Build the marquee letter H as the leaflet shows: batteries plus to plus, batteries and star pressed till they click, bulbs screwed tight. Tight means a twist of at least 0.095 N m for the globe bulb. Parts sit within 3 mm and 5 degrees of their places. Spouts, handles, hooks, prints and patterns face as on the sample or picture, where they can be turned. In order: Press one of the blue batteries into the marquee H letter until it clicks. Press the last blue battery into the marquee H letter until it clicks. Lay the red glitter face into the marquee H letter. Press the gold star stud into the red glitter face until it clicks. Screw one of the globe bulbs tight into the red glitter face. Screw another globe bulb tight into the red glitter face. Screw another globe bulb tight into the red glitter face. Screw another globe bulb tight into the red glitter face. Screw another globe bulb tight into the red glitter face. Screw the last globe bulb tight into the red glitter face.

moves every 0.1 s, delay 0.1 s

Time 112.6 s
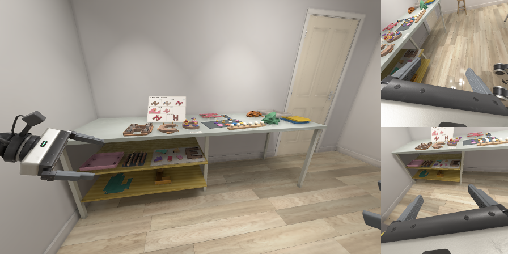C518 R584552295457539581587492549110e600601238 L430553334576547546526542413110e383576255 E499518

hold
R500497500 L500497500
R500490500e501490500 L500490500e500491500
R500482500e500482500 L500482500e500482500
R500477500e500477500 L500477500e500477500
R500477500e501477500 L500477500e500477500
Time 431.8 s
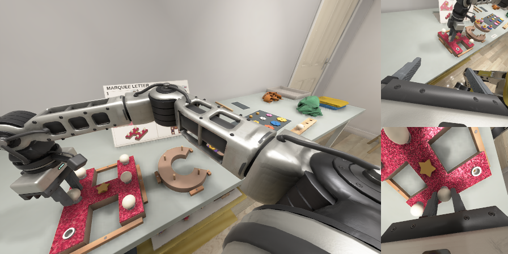C532 R418589299500600499501499400031e486530322 L388549228523556580596500472110e406574150 E456532

R500501500500553500500e502494500
R500501500500555500500
R500501500500556500500
R500501500500556500500
R500501500500556500500
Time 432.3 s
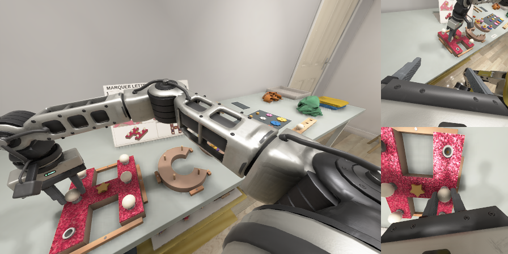C532 R418589299500600500417499445031e486527321 L388548228523556580596500472110e406573150 E456532

R500501500500556500500
R500501500500555500500
R500501500500555500500
R500501500500556500500
R500501500500556500500e500492498
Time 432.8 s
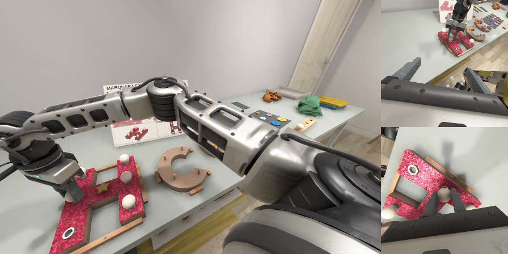C532 R418589299499600500405500533031e486526321 L388548228523556580596500472110e406573150 E456532

R501501500500555500500
R501501500500555500500
R500501500500556499500
R500501500500556499500
R500501500500556500500
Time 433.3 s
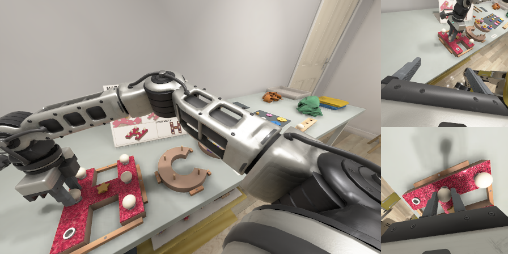C532 R418589299500600500489500599031e486522320 L388548228523556580596500472110e406574151 E456532

R500500500500555500500
R500500500500555500500
R500500500500556500500
R500500500500556500500e499490496
R500500500500555500500
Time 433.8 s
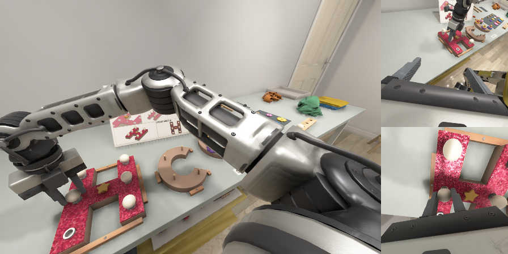C532 R418589299500600500579500562031e486519318 L388548228523556580596500472110e406574150 E456532

R500500500500555500500
R500500500500556500500
R500500500500556500500
R499500500500552500500
R499500500500533500500
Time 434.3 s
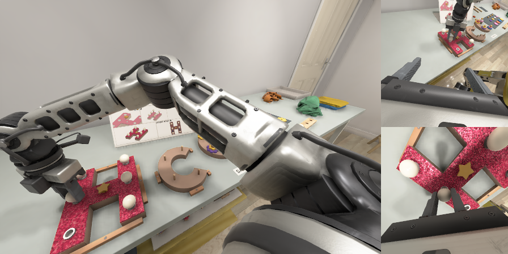C532 R418590299500600499597500476031e485516317 L388549228523556580596500472110e406574150 E456532

hold
R500500500500502500500
hold
hold
R500500500500500500509
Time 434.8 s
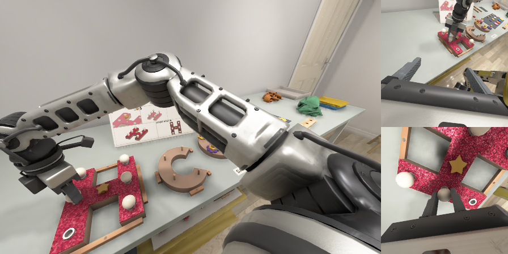C532 R418590299500600500590500457031e485515316 L388549228523556580596500472110e406574150 E456532

hold
hold
hold
R500500500500496500500
R500500500500477500500
